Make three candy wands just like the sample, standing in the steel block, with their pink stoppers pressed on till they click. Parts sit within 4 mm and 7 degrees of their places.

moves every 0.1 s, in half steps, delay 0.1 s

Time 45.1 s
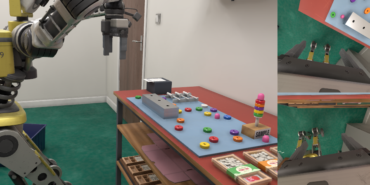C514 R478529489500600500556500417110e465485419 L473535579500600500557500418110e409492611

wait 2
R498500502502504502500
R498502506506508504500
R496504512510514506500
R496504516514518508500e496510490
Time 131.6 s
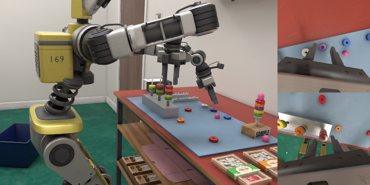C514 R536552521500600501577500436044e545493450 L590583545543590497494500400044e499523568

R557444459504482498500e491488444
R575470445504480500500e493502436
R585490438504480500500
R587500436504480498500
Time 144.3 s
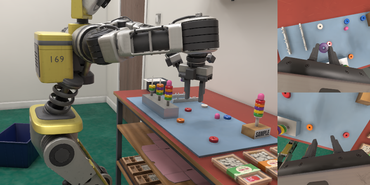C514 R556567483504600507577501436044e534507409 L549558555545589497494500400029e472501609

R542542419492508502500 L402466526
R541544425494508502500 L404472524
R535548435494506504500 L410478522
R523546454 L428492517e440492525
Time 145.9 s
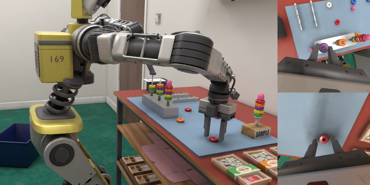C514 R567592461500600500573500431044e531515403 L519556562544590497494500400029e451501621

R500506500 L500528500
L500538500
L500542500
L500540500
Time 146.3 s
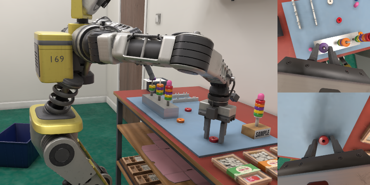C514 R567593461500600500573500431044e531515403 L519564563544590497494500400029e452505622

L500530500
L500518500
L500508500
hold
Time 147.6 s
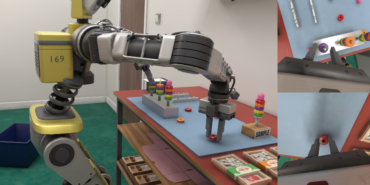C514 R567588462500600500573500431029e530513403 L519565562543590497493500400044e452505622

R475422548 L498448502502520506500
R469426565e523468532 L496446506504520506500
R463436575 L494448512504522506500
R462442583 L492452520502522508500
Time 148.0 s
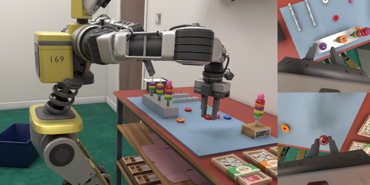C514 R561572473501600500573499431029e534507409 L518554563539592493479502402044e449499622

R460448585 L489474530502522508500
R458452587 L487502538504522506500
R458456589e527462571 L485526538504522506500
R458456589 L487542532504522508500
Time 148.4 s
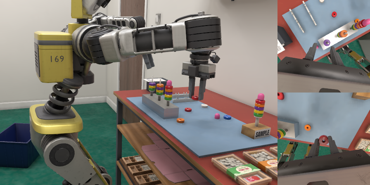C514 R552561492500600499573499431029e541501423 L515551570533594489463502407044e442502624

R458456589 L490550524504522508500
R456458589 L492554518504522508500
R456460589 L494556514504522506500e502516502
R456460589 L494556510502522506500
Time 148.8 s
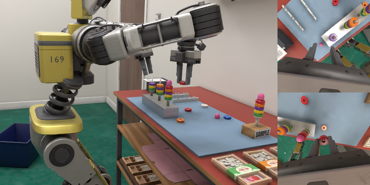C514 R543552511500600499573499431029e545493442 L513561575525596487447502415044e441506625

R456464591e496468592 L494556508502522506500
R456468593e488470594 L494556506504522508500
R456478591 L496554504504520506500
R458492587 L498552502504520506500
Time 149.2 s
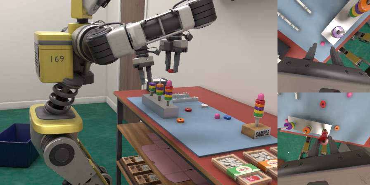C514 R533544531500600499573499431029e543488462 L512574577518597486434501425044e444511625

R465510571 L498546500502518506500
R479528542 L498536500502514504500
R490530518 L498520500502508502500
R498516506 L500508500
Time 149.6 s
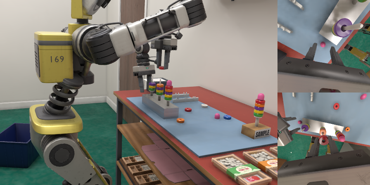C514 R527548543500600499573499431029e541490473 L512583577513598486425500433044e446514624

hold
L500500500
hold
R498510498 L500510500500500500492
R496528494 L500530502
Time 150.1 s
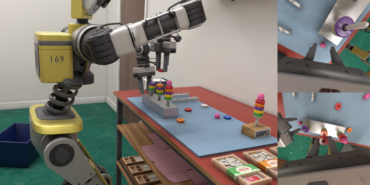C514 R527549544500600500573500431029e541490473 L512583577512598486425500434044e447514624

R496538492e506510496 L502540502
R498530496e504508498 L500536500
R498522498e502508500 L500524500
R500520500e502508500 L500518500e502502500
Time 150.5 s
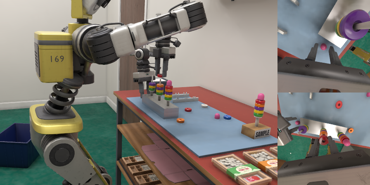C514 R526556543500600500573500431029e542493473 L512591577512598486425500434036e448517624

R500522500 L500510500
R500526500
R500524500 L500500500
R500518500
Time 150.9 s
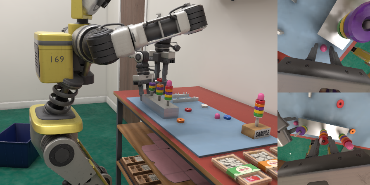C514 R526561543500600500573500431029e543495474 L512593577512598486425500434036e448517624

R500512500
hold
hold
hold
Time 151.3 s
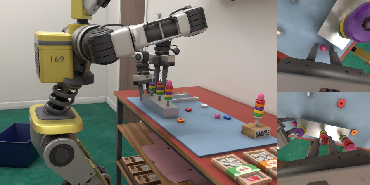C514 R526563543500600500573500431029e543496474 L512593577512598486425500434036e448517624

R500500500500500500515 L500500500500500500464
hold
hold
hold
R500488500500498500500 L500488500500498500500
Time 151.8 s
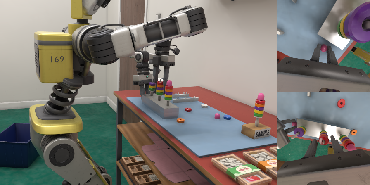C514 R526563543500600500573500431044e543496474 L512593577512598486425500434021e448517624

R500464498500496500500 L500468500500494500500
R506442488500488500500 L500444500500488500500
R515426472500478500500 L502424500500478500500
R527436447500472500500e505474440 L504410496500472500500
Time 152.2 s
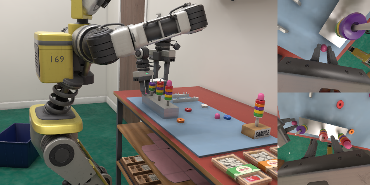C514 R527554541500600500577500436044e543492470 L512584577513598487430500429021e446513624

R540462421500468500500e510488416 L504402492500470500500
R548488407500468500500e512506402 L508402486500468500500
R552504403500468500500e508518398 L512404478498468502500
R548524407498468500500 L517412464498468502500e530448481
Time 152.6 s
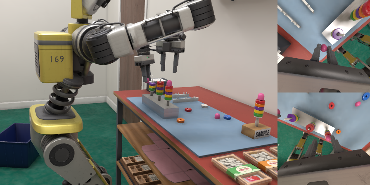C514 R536547524500600501590500456044e545492449 L513563575517598490448500414021e447504623

R540550419498468500500 L523422450500468500500
R531576439500468500500 L531446433500468500500
R521596460500468500500 L536478419500468500500
R514604476500470500500 L538500415500468500500
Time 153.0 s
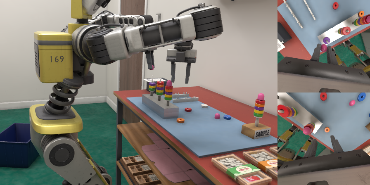C514 R544559508500600501598500479044e546502435 L519549563518598494470499404021e460494615

R508602486498472500500 L536510415500470500500e577480442
R504588494500474500500 L533512427498474500500e563482445
R500568498500480500500 L525510446498480500500
R500542500500488500500 L515506466500488498500
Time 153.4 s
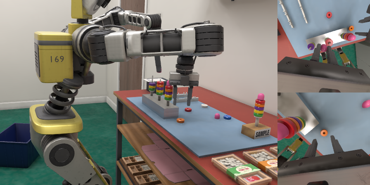C514 R545580505500600500600500499044e547511435 L526550546518598498491500400021e474491604

R500518502 L506504486
Re500494502
hold
R500498500
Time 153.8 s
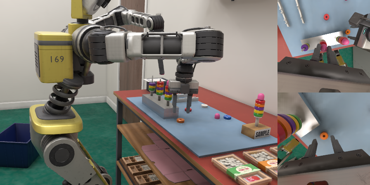C514 R545584506500600500600500503044e547511436 L527551543519598499494500400021e475490602

hold
L496504500
L492512498500500502500
L492520498
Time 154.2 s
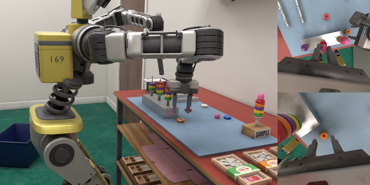C514 R545584506500600500600500503044e547511436 L526552543519598499494500400021e475491602

L496520498
L498516500
L500514500
L500514500
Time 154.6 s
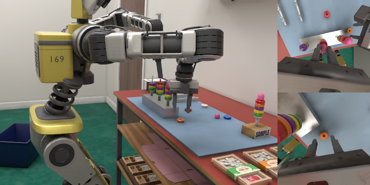C514 R545584506500600500600500503044e547511436 L526556543518598499494500400021e476493603

L500514500
L500510500
hold
hold
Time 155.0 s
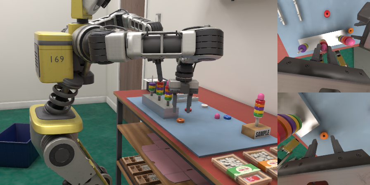C514 R545584506500600500600500503044e547511436 L526558543518598499494500400021e476494603

hold
L500500500
L500504500
L500512500
L502516500
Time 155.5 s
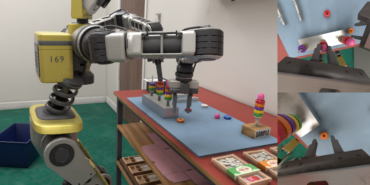C514 R545583506500600500600500503044e547511436 L526559543519598499494500400021e476494603

L500520500
L500524502
L498524502
hold
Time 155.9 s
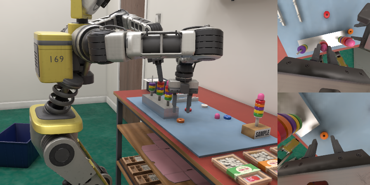C514 R545584505500600500600500503044e547511436 L527559542520598499494500400021e477494603

hold
L496518502
L496508502
L496496502
L498484500
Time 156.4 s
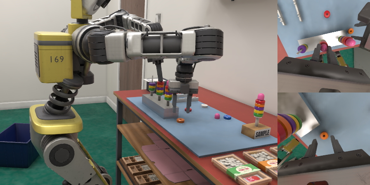C514 R545584506500600500600500503044e547511436 L526559543519598499494500400021e476494603

L498480500
L498488500
L500496500
hold
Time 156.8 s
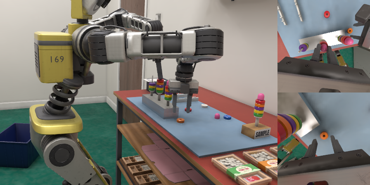C514 R545583506500600500600500503044e547511436 L526556543519598499494500400021e476493603

hold
hold
R500522498 L498508500
R500540498500498498500 L498514500e502500498
R502542498 L500514500500500502500
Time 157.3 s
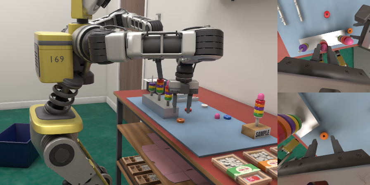C514 R545587505500600500600500503044e547513436 L526557543519598499494500400021e476493603

R500532500500500500500 L500510500
R500522500
R500514500
hold
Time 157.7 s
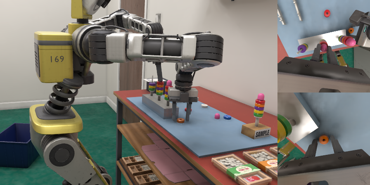C514 R545593505500600500600500503044e547516437 L526559543518598499494500400021e476494603

hold
hold
R500500500500500500480 L500502500500500500523
hold
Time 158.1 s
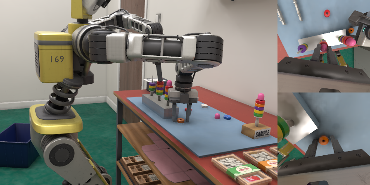C514 R545593505500600500600500503033e547516437 L526559543518598499494500400029e476494603

hold
hold
R500488500 L500490500
R500466500500504500500 L498476502
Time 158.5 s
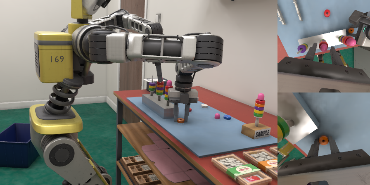C514 R545592505500600500600500503031e547515437 L526559543518598499494500400044e476494603

R500440500500510500504 L490464512
R498418502500516500500 L479460528
R498402506500522500500e494450496 L467464543
R496394508498524500500 L457476553
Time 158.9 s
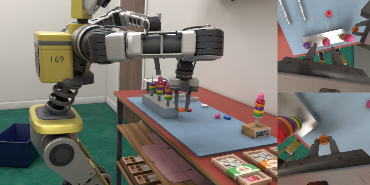C514 R545576506500600500600500491031e546508435 L522551548518598499494500400044e470491607

R492394514498524500500 L453484557
R490396520500524500500 L453490559e431502543
R485406534500524500500 L453494561e427504539
R477420552500524500500 L453496561
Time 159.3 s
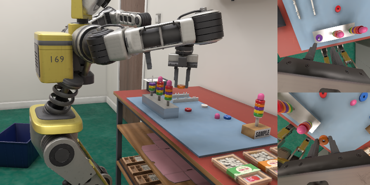C514 R543553510501600500596499474031e545497438 L512548561519598499494500400044e455492617

R467446573500524500500 L451498561
R460478589500524500500e498472592 L451500561
R456500597500524500500e494480600 L453500559
R456506599500526500500e488488602 L453500561
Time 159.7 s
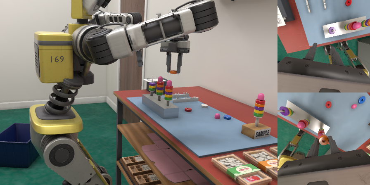C514 R535547528501600499590499457031e544491457 L501548574518598499494500400044e438496623

R454506597502526502500e480492600 L453500559
R454506597502524500500 L451500559
R456504595502522500500 L453500559
R458504593500522500500 L455500557
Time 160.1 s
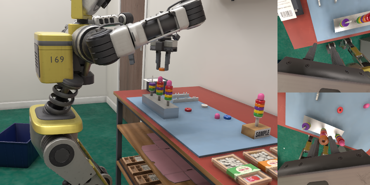C514 R525548549500600499581500441031e539490479 L491548587518598498494499400044e420504626

R466504579500520500500 L463500549
R473502561502516500500 L471500537
R485502536e479496532 L482500522
R494500516502504500500e488492514
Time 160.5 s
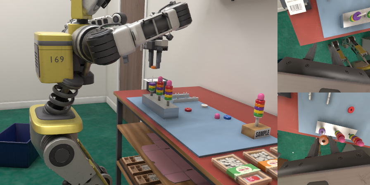C514 R519548563500600499573500432031e532491492 L484548595518598498494500400044e410509625

R500500504e498498502 L500500502
hold
R500500498
R498510498
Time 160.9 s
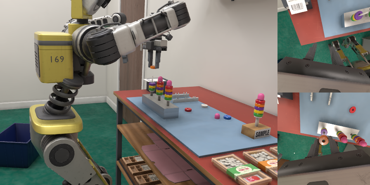C514 R519548563500600500572500431031e532491492 L484548595518598499494500400044e410509625

R496530494500498498500
R498540494 L500500500
R498532496
R500524498
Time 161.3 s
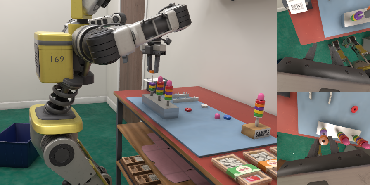C514 R518555562500600500573500432031e533494492 L484548595518598499494500400044e410509625

R500520500
R500528500
R500542500
R500544500
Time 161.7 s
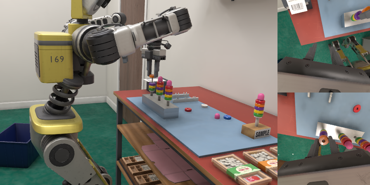C514 R518561562501600500573499432031e534497493 L484548595518598499494500400044e410509625

R500530500
R500514500
hold
hold
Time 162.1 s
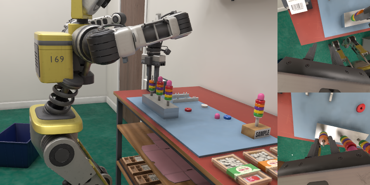C514 R518566562501600500573500432031e534499493 L484548595518598499494500400044e410509625

R500500500500502500513
hold
hold
hold
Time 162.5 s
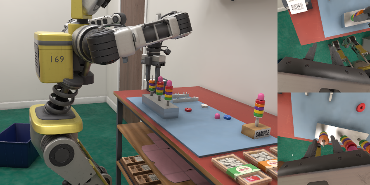C514 R518566562501600500572500431044e534499493 L484548595518598499494500400044e410509625

R500496500
R500478500500498500500e496484500
R502456500500494500500e494474498
R508432498500488500500e496468490
R520420492500484500500e500470484
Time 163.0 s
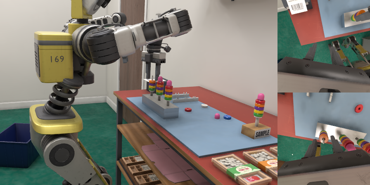C514 R518559562501600500575500433044e534494492 L484548595518598499494500400044e410508625

R544440479500480500500e509478472
R567476467498478500500
R577520462498478500500
R573554465500480502500
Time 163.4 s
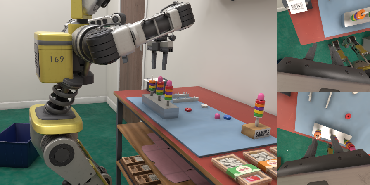C514 R529549557501600500584499445044e538494485 L484548595518598499494500400044e410509625

R567570467500480502500
R565574467500478500500
R563576469500478498500e519538474
R563576469500480498500e516536478
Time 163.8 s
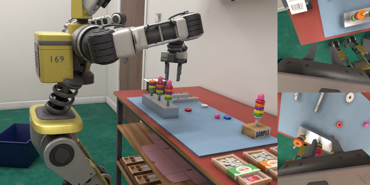C514 R544564550500600500591500460044e543503478 L484548595518598499494500400044e410508625

R561574471500480500500e514542480
R555568473500482500500e512542484
R544554479500486500500e506528490
R532538483500490500500e504520492
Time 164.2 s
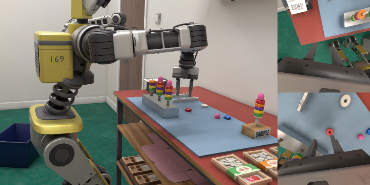C514 R556580544500600499596500473044e546511474 L484548595518598499494500400044e410508625

R518520492500494500500
hold
hold
hold
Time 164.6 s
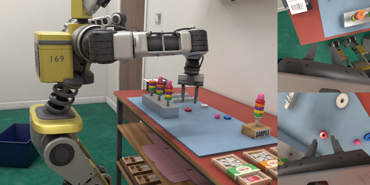C514 R560584542500600499597500477044e546513474 L484548595518598499494500400044e410508625

hold
R500520502
R500540502502500498500
R500544502
R500530500
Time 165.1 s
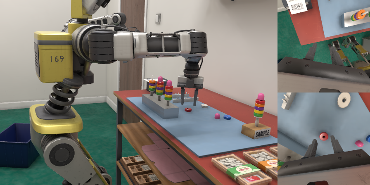C514 R560589542500600500597500477044e546516474 L484548595518598499494500400044e410508625

R500520500
R500514500
hold
R500502500
